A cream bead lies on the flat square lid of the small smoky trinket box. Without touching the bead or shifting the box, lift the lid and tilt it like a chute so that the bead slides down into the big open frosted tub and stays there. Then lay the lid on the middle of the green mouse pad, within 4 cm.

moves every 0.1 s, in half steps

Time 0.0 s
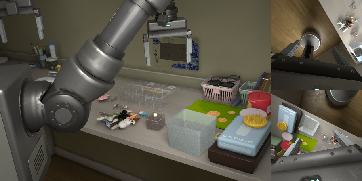C521 R517569481500600500400500498110e517496417 L403546506500600500600500502110e354485447

hold
R500500500500490500500
R500500500500474500500
R500500500500456500500
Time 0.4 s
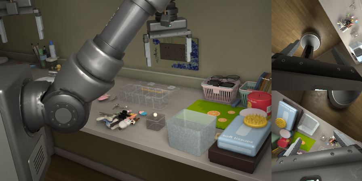C521 R517569481500600500401500485110e517495417 L403546506500600500600500502110e354485447

R499498499500438500500
R499498499500424500500
R500500500500418500500
R500500500500418500500
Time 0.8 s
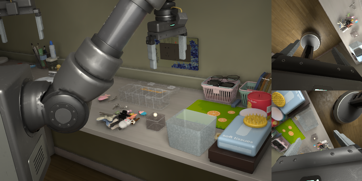C521 R517569481500600500426500433110e515494417 L403546506500600500600500502110e354485447

R500500500500418500500
R499498501500422500500
R500498500500432500500e507506499
R499500501501446499500
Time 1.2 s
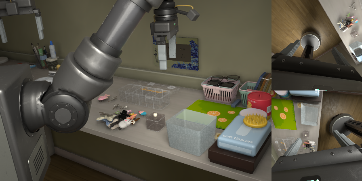C521 R517569481500600500471500404110e514493417 L403547506500600500600500502110e354485447

R500506506501458499489
R497514514499464499500
R493526524499466496473
R490542538500466494500e517520542
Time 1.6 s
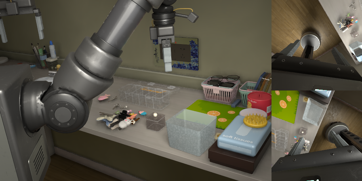C521 R516573485503600500499500400083e514493420 L403546506500600500600500502110e354485447

R488558550501466490480e524530555
R489568554503466489500e513526564
R488570555503466489495e513530566 L500500500
R483570557504464487500e513536569
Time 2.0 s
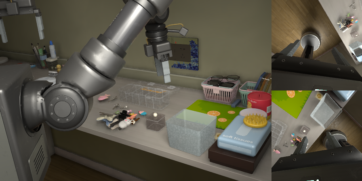C521 R514588497510599502525500403065e518500434 L403546506500600500600500502110e354485447

R483570557506464486500e502532566
R485572555506466486500
R485572555507466487500e500536565
R483572557508464489500e508546561
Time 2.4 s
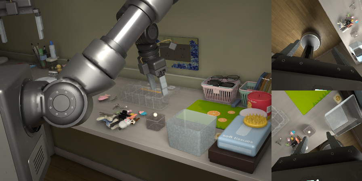C521 R510604509519598510550499413065e518507449 L403546506500600500600500502110e354485447

R486570554508464489500e500542557
R488568550510464490500
R488560541511466491500
R490550527510468493500
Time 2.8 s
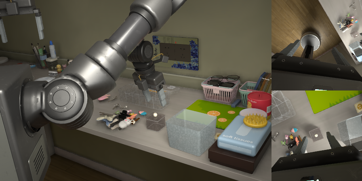C521 R507618519522595522571500429065e518515460 L403547506500600500600500502110e354485447

R494536517506472494500
R497522509504478496500
R500512503504488499500
R500504500503494500500
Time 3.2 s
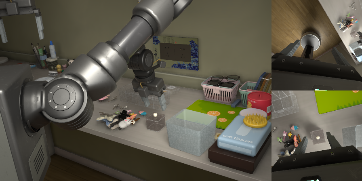C521 R507623520521594527580500440065e519519461 L403546506500600500600500502110e354485447

R500500500500498500500
hold
hold
hold
hold
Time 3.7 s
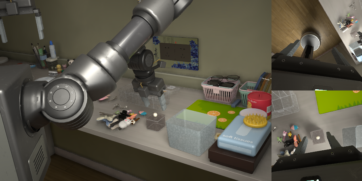C521 R507623520520594527580500440065e519519461 L403546506500600500600500502110e354485447

R500504500
R500512500
R500522500
R500530500
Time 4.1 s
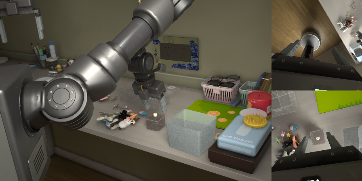C521 R507626520520594527580500440065e519520462 L403546506500600500600500502110e354485447

R500532500
R500526500500500500497
R499516499
R497508500
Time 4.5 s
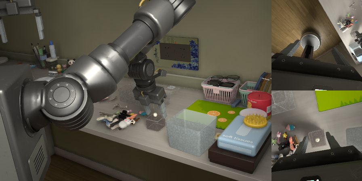C521 R507631520520594527580500440062e520524465 L403546506500600500600500502110e354485447

R499504499500498500497
R500500500
R500498500500500500497
hold
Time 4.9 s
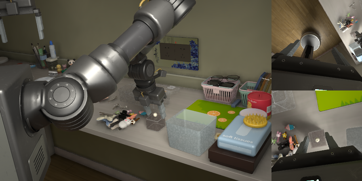C521 R507631520520594527580500440056e520524465 L403546506500600500600500502110e354485447

R499500499500500500497
hold
R500500500
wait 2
R500496500
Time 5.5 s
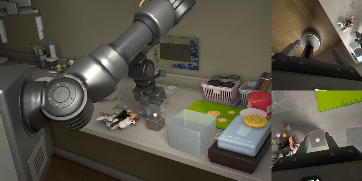C521 R507631520520594527580500441055e520524465 L403546506500600500600500502110e354485447

R500492500
R500480500
R499466499
R499452499
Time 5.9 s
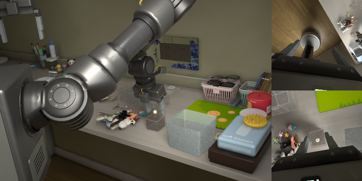C521 R507627520520594527580500441055e520521463 L403547506500600500600500502110e354485447

R500446500
R500446500
R500452500
R500468500
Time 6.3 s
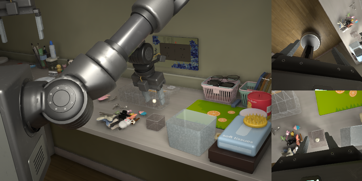C521 R507616520520594527580500441055e519515458 L403546506500600500600500502110e354485447

R499482501
hold
hold
hold
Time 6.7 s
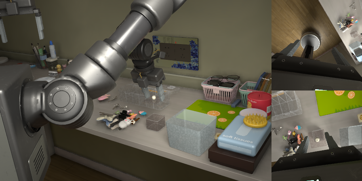C521 R507614520520594527580500441055e518514457 L403547506500600500600500502110e354485447

R503500497500502500500
R506500491500504500500
R514500477500506500500
R525500463500510500500
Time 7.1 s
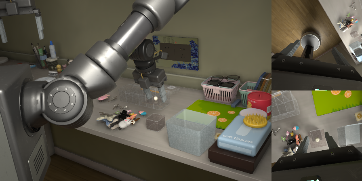C521 R509614517521594526578500438055e520514455 L403547506500600500600500502110e354485447

R541498445500512500500
R553498429500514500500
R559500418500514500500
R562500415500514500500
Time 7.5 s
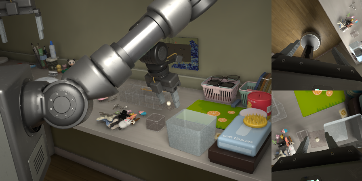C521 R521614501524594525571500430055e529517441 L403546506500600500600500502110e354485447

R560500416500512500500
R553502423499512499500
R545506437499512499500e531536435
R534510455497512500500
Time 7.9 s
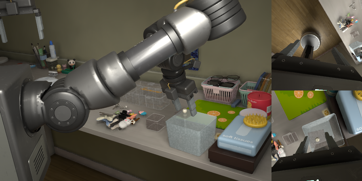C521 R532615487525594523565501424055e539525423 L403546506500600500600500502110e354485447

R520522472494510506500
R510534487490506510500
R504538496486502517500
R501538499480500523500
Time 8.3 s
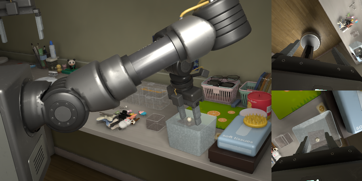C521 R534622484516598513562501422055e541530421 L403546506500600500600500502110e354485447

R500532500476500527500
R500524500476500530500
R499514501478500528500
R500508500478500528500
